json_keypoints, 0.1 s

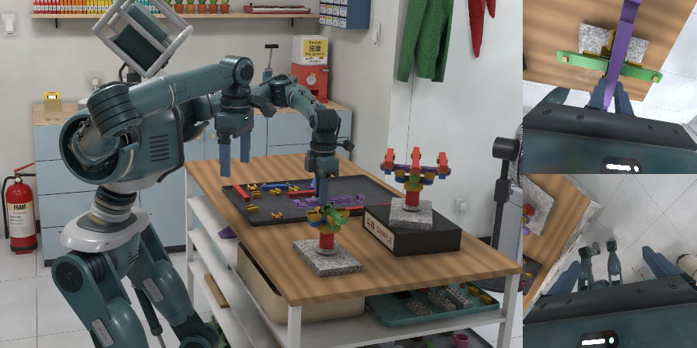R 378 -175 1143, 0 0 -100, 0 -100 0, 110. L 507 126 984, 0 0 -100, 60 -80 0, 17. Base. Camera 885 -1493 1551, -31 91 -29, 95 33 2
{"right": {"points": [377.9, -175.0, 1262.7, 377.9, -110.0, 1142.8, 377.9, -240.0, 1142.7]}, "left": {"points": [506.2, 125.5, 1103.8, 517.9, 110.8, 983.9, 495.4, 140.6, 983.8]}, "base": [0.0, 0.0, 0.000]}

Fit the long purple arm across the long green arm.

{"left": {"points": [505.5, 124.8, 1102.7, 516.2, 112.5, 982.7, 496.0, 139.1, 982.8]}}
